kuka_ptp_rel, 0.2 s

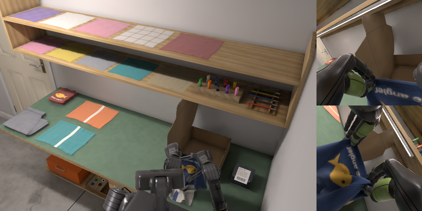R joints 47 -1 -26 127 16 -104 -9, 479 -18 318, 54 -2 -84, 60 71 37, 1, tips 17 42 123, 21 58 126, 4 58 125, -13 52 122, -28 54 109. L joints 41 -12 -28 129 -44 -115 38, 479 119 322, 55 -2 -84, -66 -62 -41, 0, tips 15 -39 123, 21 -53 126, 4 -53 126, -13 -47 122, -28 -49 109. Torso joints 441. Base. Camera -501 -260 1384, 72 37 -58, 46 -89 0

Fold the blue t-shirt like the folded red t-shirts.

R: GRIP(0.0)
